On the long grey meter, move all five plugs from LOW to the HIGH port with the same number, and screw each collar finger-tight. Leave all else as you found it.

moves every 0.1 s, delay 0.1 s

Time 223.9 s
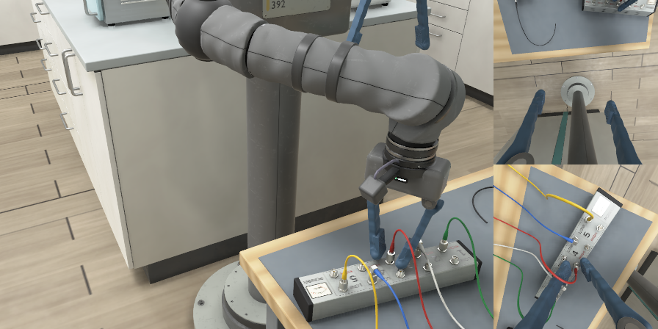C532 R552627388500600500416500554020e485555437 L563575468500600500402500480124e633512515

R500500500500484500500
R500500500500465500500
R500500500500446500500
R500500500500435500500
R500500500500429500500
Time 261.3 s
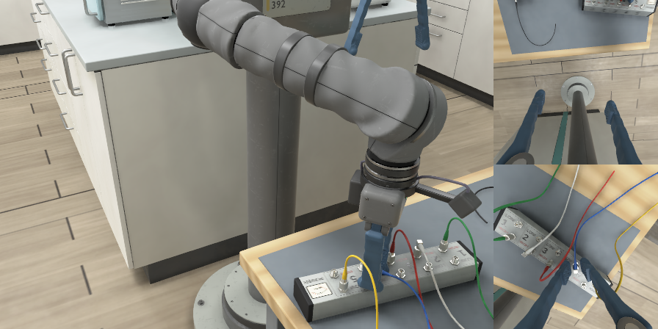C532 R543628378500600500454500411020e486550437 L563575468500600500402500480124e633512515

R499500500500565500500
R500500500500570500500
R500500500500572500500
R500500500500573500500
R500500500500571500500
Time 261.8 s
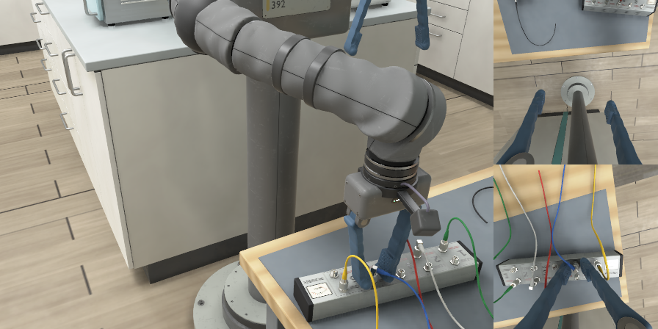C532 R543628378500600500401500483020e485553437 L563575468500600500402500480124e633512515

R500500500500561500500
R500500500500546500480
R500500500500528500500
hold
hold
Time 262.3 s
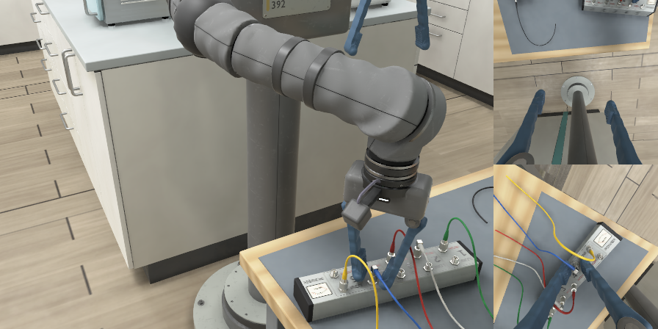C532 R543628378500600500412500548020e484553437 L563575468500600500402500480124e633512515

R500500500500502500500
hold
R500500500500497500500
R500500500500481500500
R500500500500463501500
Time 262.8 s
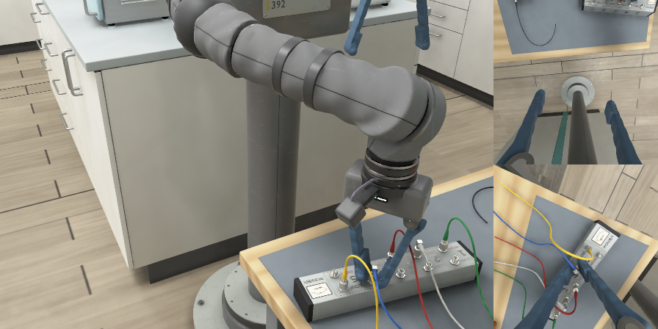C532 R543628378500600500414500552010e484554437 L563575468500600500402500480124e633512515

R500500500500445501500
R500500500500435500500
R500500500500430500500
R500500500500428500500
R500500500500427500500
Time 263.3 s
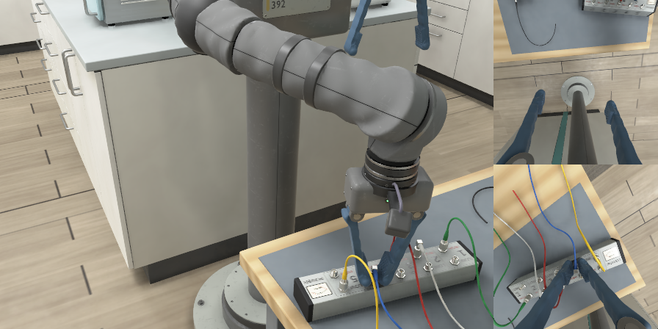C532 R543628378500600500403500478010e485552437 L563575468500600500402500480124e633512515

R500500500500429500500
R500500500500440500500
R500500500500454500510
R500500500500472500500
R500500500500485500500
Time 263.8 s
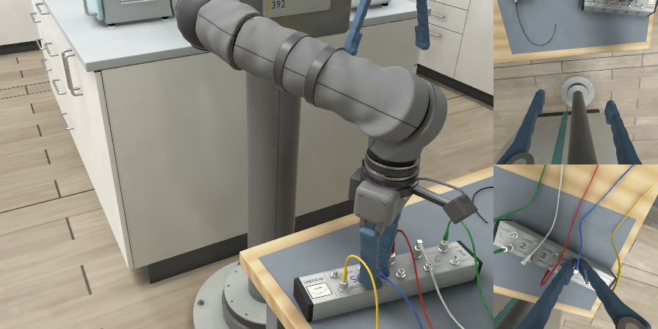C532 R543628378500600500450500413010e486550437 L563575468500600500402500480124e633512515

hold
hold
hold
R500500500500503500500
R500500500500519500500
